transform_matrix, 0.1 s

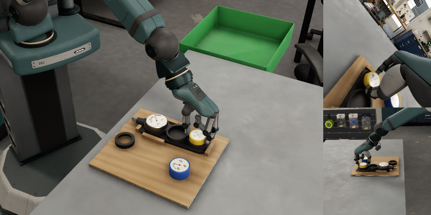R 724 134 47, 5 -13 -99, 93 36 0, 24, tips 16 19 124, 15 71 126, 6 45 65. Camera 1266 -374 726, -63 46 -63, 59 81 0
matrix: -0.354 0.934 0.051 0.724 0.925 0.358 -0.126 0.134 -0.136 0.003 -0.991 0.047; gripper: 0.024; thumb: 0.016 0.019 0.124; index: 0.015 0.071 0.126; middle: 0.006 0.045 0.065

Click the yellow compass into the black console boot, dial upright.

matrix: -0.459 0.881 0.109 0.724 0.858 0.472 -0.200 0.134 -0.228 0.002 -0.974 0.047; gripper: 0.008; thumb: 0.015 0.025 0.123; index: 0.015 0.064 0.125
